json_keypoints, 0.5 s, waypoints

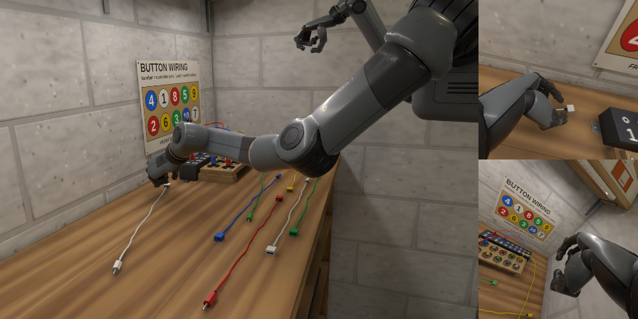R 511 -345 1268, 27 0 -96, 96 1 27, 8, tips 17 29 108, 25 64 109, 6 44 75, -13 40 67. L 767 136 906, 30 -60 -74, -79 -59 16, 12, tips 17 -26 124, 25 -66 125, 6 -44 75, -13 -40 67. Base. Camera 73 851 1226, 50 -82 -27, -86 -52 -2
{"right": {"points": [479.0, -345.0, 1383.4, 497.6, -344.8, 1264.0, 524.7, -344.6, 1271.6], "thumb": [17.0, 29.1, 107.5], "index": [25.5, 63.8, 108.7], "middle": [5.6, 43.6, 75.0], "ring": [-13.1, 40.3, 66.6]}, "left": {"points": [730.8, 207.5, 995.4, 753.9, 126.3, 908.6, 779.1, 145.2, 903.6], "thumb": [17.0, -26.3, 123.9], "index": [25.2, -65.7, 125.2], "middle": [5.6, -43.7, 74.9], "ring": [-13.1, -40.5, 66.7]}, "base": [0.0, 0.0, 0.000]}

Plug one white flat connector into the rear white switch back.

{"right": {"points": [479.1, -345.0, 1383.4, 497.4, -344.8, 1263.9, 525.1, -344.6, 1271.6], "thumb": [17.5, 28.4, 107.8], "index": [25.4, 63.8, 108.8], "middle": [5.6, 44.0, 75.4], "ring": [-13.3, 40.2, 66.7]}, "left": {"points": [753.1, 188.3, 969.4, 777.8, 108.4, 881.9, 802.3, 127.5, 877.0], "thumb": [17.1, -26.4, 123.9], "index": [25.7, -66.2, 125.5], "middle": [5.6, -43.7, 74.2], "ring": [-13.0, -40.4, 66.1]}}
